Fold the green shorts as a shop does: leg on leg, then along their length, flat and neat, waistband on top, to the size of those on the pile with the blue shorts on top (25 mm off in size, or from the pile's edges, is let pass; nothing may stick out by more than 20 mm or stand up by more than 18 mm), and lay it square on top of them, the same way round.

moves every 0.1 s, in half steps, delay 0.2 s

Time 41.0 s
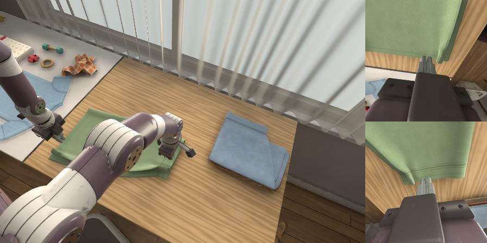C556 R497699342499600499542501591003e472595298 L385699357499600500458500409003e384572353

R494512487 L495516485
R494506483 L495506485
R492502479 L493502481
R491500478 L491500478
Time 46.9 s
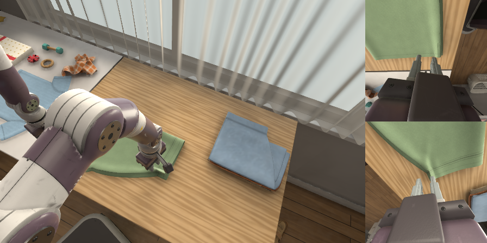C556 R482687328500600500561500579023e466570297 L388688352500600500439500421028e386561347

R470490502500516500500 L534490528502516499500e513498491
R465490502500518500512 L538488530502518499508e518498495
R461490502500520500500 L543488532500520500500e522502500
R457490504500522500505 L546490533500522500513e522504500
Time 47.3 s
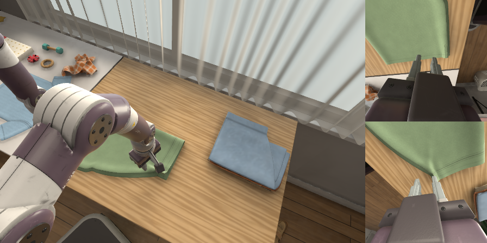C556 R477686328500600500569500573031e462568297 L394686358500600500431500427027e388561346

R454490506500522500500 L550490533500524500500e524506499
R452492506501524502505 L552492532500524500505e523510502
R449494506501526502500 L556492535502526499500e526512503
R447496506500528500506 L557494534502528499506
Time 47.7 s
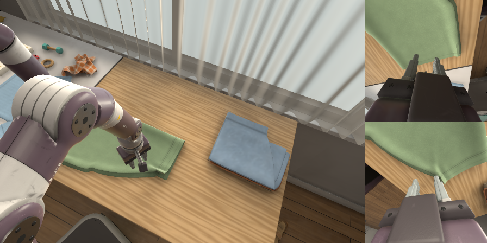C556 R467684330500600500580500561040e456565299 L404684365499600500420499439040e393561346

R445498507500530500500 L558498531499530498500
R444500508500530500505 L556500530499530498505
R445502510500530500500 L555502528502530499500
R446504509501530502506 L556504526502530499506
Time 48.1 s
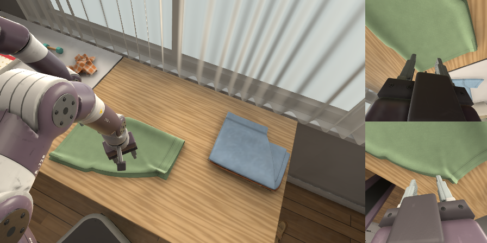C556 R456683332500600500591500542051e448564301 L417683372499600500410499457051e399564346

R448508508501530502500 L554508522502532499500
R450512507500532500506 L551510521501532497506
R454514507500530500500 L545512518501530497500
R459514507501530502505 L540516513502528499505
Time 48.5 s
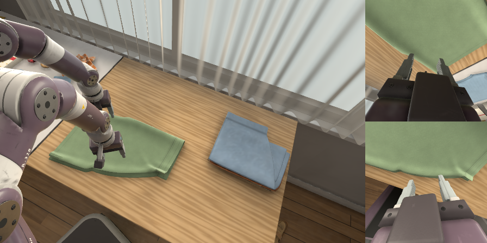C556 R444685335500600500598500520062e440565303 L429685379499600500402499480062e404571347

R461516506501530502500 L537518511502528499500
R465518506501528502505 L534518510500528500505
R471520505500526500500 L529518508500528500500
R476520505500526500504 L525520505501526497504
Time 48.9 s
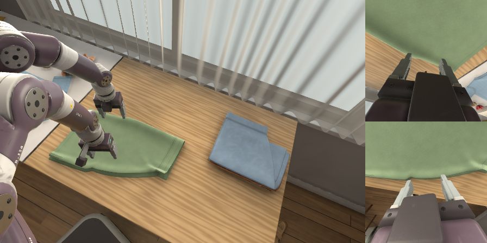C556 R435688337500600500600500497073e434569305 L438688382499600500400499502073e408579347

R479520502500524500500 L520520504501524497500
R481520503503522501504 L516520501502522499504
R487520500503520501500 L513520498502520499500
R489518501500518500500 L509518500502518499500
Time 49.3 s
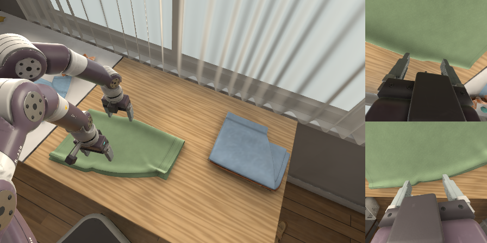C556 R429693338500600499598500478082e430574306 L443693384500600500402500522082e411586348

R493516499500516500500 L506514499500516500500
R496514500502514499504 L504514498500514500504
R497512499500512500500 L504512498502512499500
R496510497501510502500 L503510496502510499500
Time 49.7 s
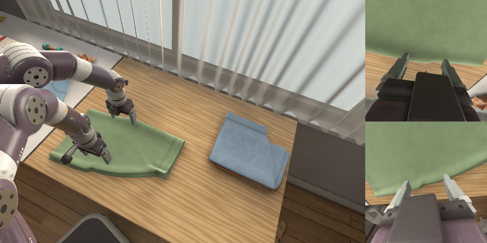C556 R427697339500600500593500464086e428578307 L445697384499600500406500535086e412592347

hold
hold
L498498496
hold
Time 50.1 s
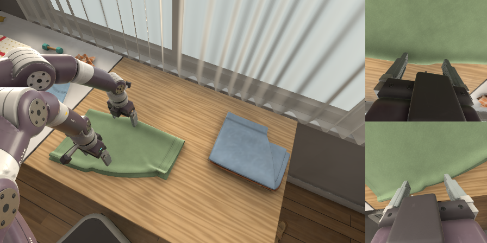C556 R426700339500600500591500458090e428581307 L446700384500600500409500542090e412594347

R501500497 L499500498
R501508497 L501506497
R501516497 L501516497
R500524496499500498500 L501524497
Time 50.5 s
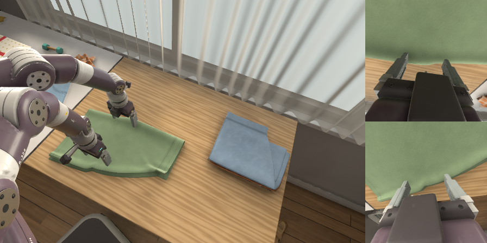C556 R426700339500600500591501458090e428581307 L446700384500600500409500542090e412594347

R500526496 L501528497500500500500
R498524496 L501526497
R498520496 L501522497
R500514496 L499514498
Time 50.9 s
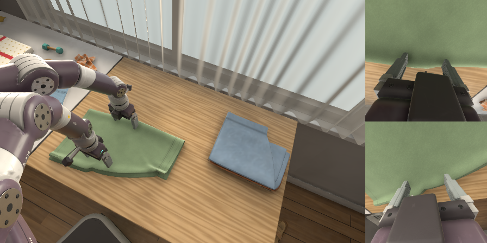C556 R426705339500600500591500458090e427585308 L446705384500600500409500542090e412600347

R501506497 L499508498500500500500
R501504497 L501506497
R501504497 L499508498
R501506497 L498510496
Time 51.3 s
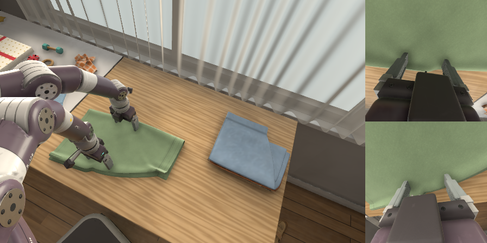C556 R426708339500600500591500458090e427589308 L446709384500600500409500542090e412604347

R502506499 L498508496
R502506499
hold
hold
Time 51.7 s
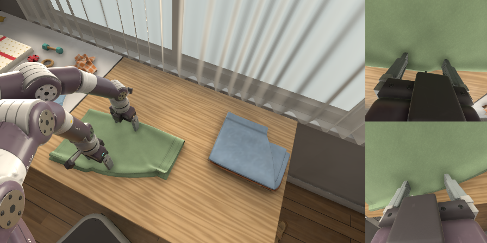C556 R426709339500600500591500458090e427590308 L446709384500600500409500542090e412605347

R501504497 L498506496
hold
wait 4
R501504497499500498490 L498508496500500500490
R501502497499500498490 L498508496500500500490
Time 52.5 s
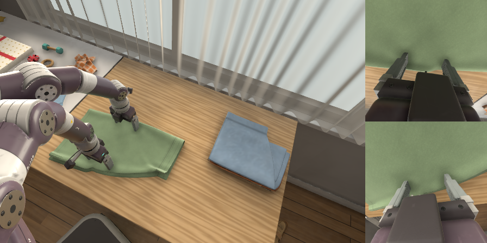C556 R426709339500600500591500458090e427590308 L446709384500600500409500542090e412605347

R501504497 L498506496
hold
R501504497500500500494 L498506496500500500494
L498508496
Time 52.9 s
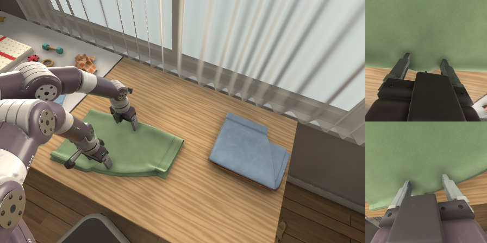C556 R426709339500600500591500458081e427590308 L446709384500600500409500542080e412605347

hold
hold
R500504496499500498492 L498506496498500501492
hold
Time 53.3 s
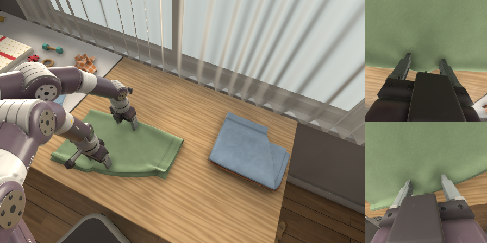C556 R426709339500600500591500458075e427590308 L447709384500600500409500542075e412605347

hold
L498508496
R500504496500500500493 L498508496500500500493
hold
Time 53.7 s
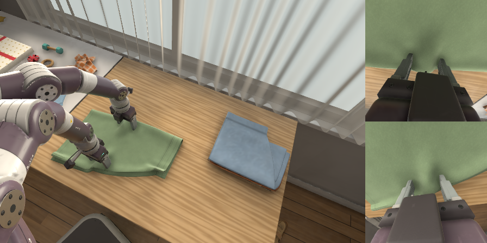C556 R426709339500600500591500458067e427590308 L447709384500600500409500542067e412605347

R503506496 L496506496
hold
R500504496497500499492 L498508496500500500492
hold
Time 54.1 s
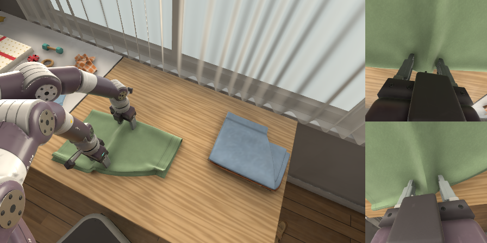C556 R426709339500600501591500458061e427590308 L446709384500600500409500542061e412605347

hold
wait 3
R500504496500500500492 L498506496500500500492
hold
L498508496500500500492
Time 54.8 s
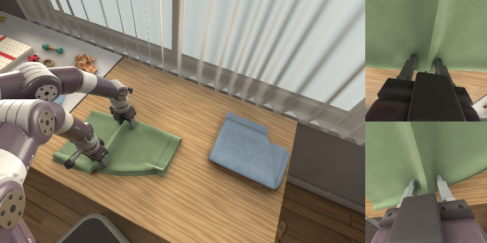C556 R426709339500600500591500458053e427590308 L447709384500600500409500542053e412605347

R502506495
R502506495500498500490 L497506495500500500490
R500504496498498501490 L498508496498500501490
R500506496497500499503 L498508496498500501503
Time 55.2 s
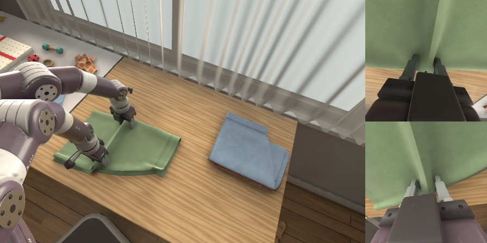C556 R426709339500600500591500458045e427590308 L447709385500600500409500542046e412605347

hold
R500504496500500500493 L498506496500500500490
L498506496500498500490
L498508496500498500490
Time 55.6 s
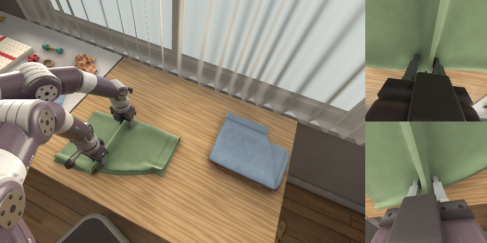C556 R426709339500600500591500458036e427590308 L447709384500600499409500542039e412605347

hold
hold
hold
R500506496 L496506496
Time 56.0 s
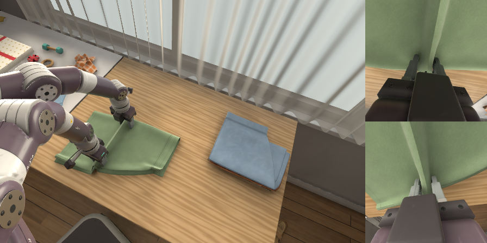C556 R426709339500600501591500458029e427590308 L447709385500600500409501542034e412605347

R500506496497500499505
R502506495497500499490 L498508496501500502490
R500504496500500500490 L498508496501500502490
hold
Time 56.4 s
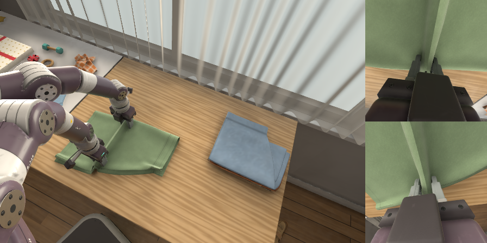C556 R426709339500600500591500458033e427590308 L447709385501600500409501542029e412605347

L496508496
R500506496500500500490 L496508496498500501493
R500506496500500500490
R500504496497500499492 L497508495
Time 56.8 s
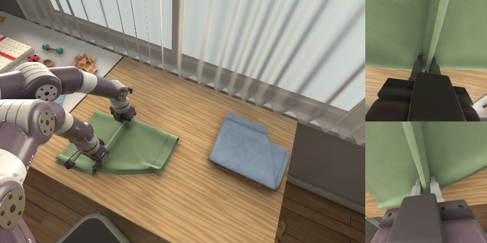C556 R426709339500600500591500458023e427590308 L447709385500600500409500542021e412605347

hold
R502506495500500500495 L497508495500500500492
R502506495500500500495 L497506495500500500492
R502504495498500501495 L500508496500500500493
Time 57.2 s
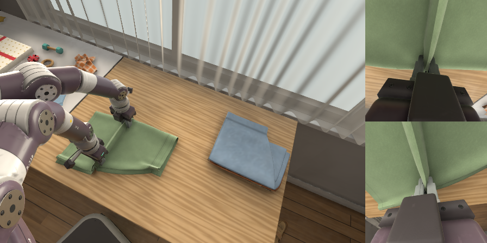C556 R426709339501600500591499458011e427590308 L446709385500600500409500542017e412605347

R502504495498500501495 L500508496499500503493
R502506495500500500495 L499508494499500503493
hold
L500508496
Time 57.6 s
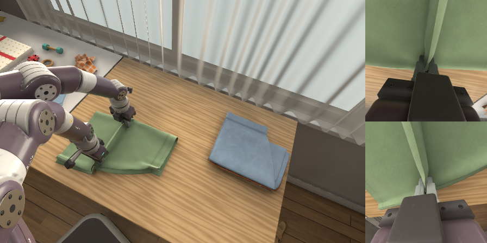C556 R426709339500600500591500458009e427590308 L446709385500600500409500542013e412605347

hold
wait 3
R500500496498502501500 L502502495500502500500
R498494496497504499500 L504496494502504499500
R498486496 L504490494
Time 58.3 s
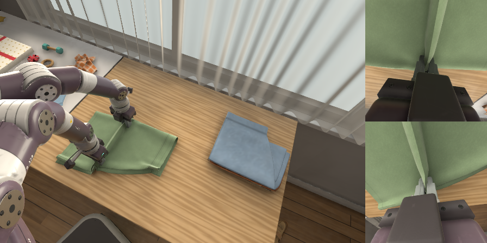C556 R426709339500600500591500458009e427590308 L446709385500600500409500542013e412605347

R498480496 L502484495
R498476496 L500478496500500500495
R498474496 L499474498500500500495
R499472498 L499470498
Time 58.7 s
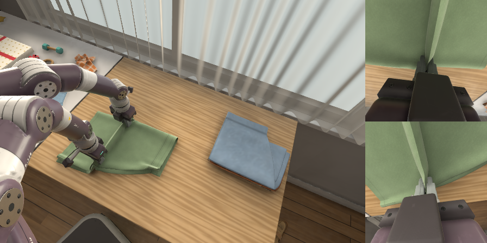C556 R426707339501600499590499457009e427587308 L447707384500600500410500543009e413602347

R501468497 L501466497
R501466497 L501464497
R501464497 L501464497
R499462498 L499462498
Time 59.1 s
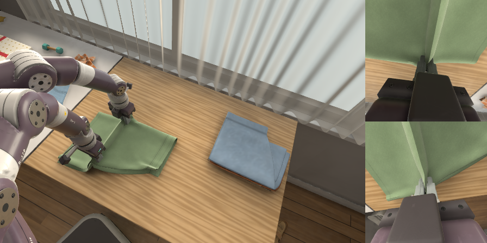C556 R426701339501600499590499457009e427582307 L447701384500600500410500543009e413596347

R499460498 L498458496
R500460496 L501456497
R500458496 L501456497
R501456497 L500454496
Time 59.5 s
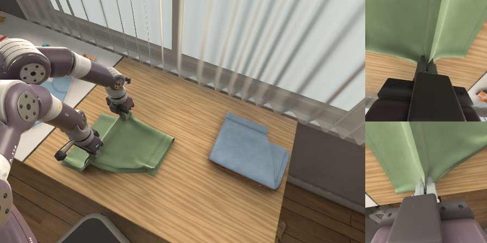C556 R426692339501600500590499457009e427575306 L447692384500600500410500543009e412588347

R501454497 L500452496
R502454495 L499454494498498501500
R501454493498498501500 L497454495
R502452495 L498452496500498500500
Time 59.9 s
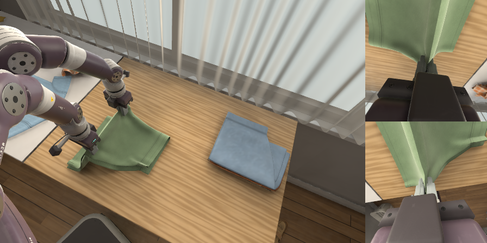C556 R426682339501600500590499457009e427567303 L447683384500600500410500543009e412580346

R504452494500498500500 L497452495500498500500
R503454492500496500500 L499452494500496500500
R502456490500496500500 L498454492
R503454492500496500500 L499454494500496500500
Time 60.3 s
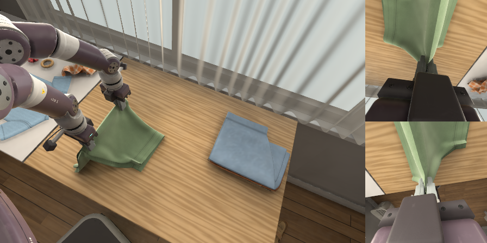C556 R426673338500600500591500458009e428558300 L446673383501600500409501542009e410571344

R504456491500496500500 L496456493500494500500
R504458489498494501500 L496456493499494503500
R505458488498494501500 L495458491499494503500
R506460490500494500500 L496460493500494500500
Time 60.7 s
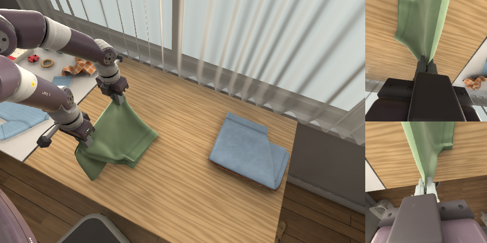C556 R427663336500600500592500461009e428551296 L445664382501600500408501538009e408564342

R505464488500494500500 L495462494500494500500
R505466488499494498500 L494464492500494500500
R505466488499494498500 L494468492500494500500
R505470488500492500500 L495470491500492500500
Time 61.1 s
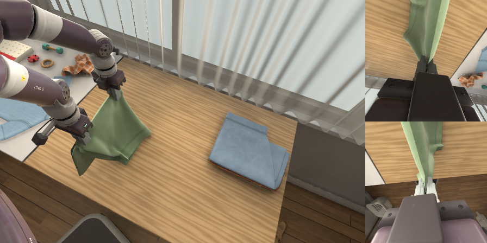C556 R428655335500600500594500465009e429545292 L445656381500600500406500534009e407558340

R506472490500492500500 L495472491500492500500
R506476490500494500500 L496474493500494500500
R504478491498494501500 L495478494500494500500
R504482491500494500500 L496482496500494500500
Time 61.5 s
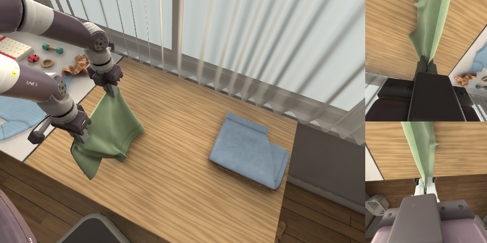C556 R429649333500600500596500470009e430540288 L443650380501600500404501529009e405553338

R503486492500496500500 L496486496
R502490495 L498488496500498500500
hold
R501498497500498500500
